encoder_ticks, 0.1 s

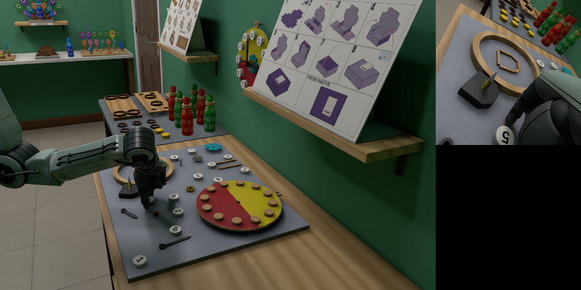R joints 66 9 101 39 -109 -82, 352 -320 35, 0 0 -100, 87 49 0, 25, tips 19 26 148, 19 87 150, 8 53 86, -13 48 79. Torso joints 646. Base. Camera -303 -932 610, 79 45 -42, 51 -86 2
2801,2149,3200,2494,807,1119,25,19,26,148,19,87,150,8,53,86,-13,48,79,646,0,0,2048

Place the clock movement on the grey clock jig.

2802,2149,3207,2495,804,1128,25,19,25,148,19,87,150,8,53,89,-13,48,79,646,0,0,2048
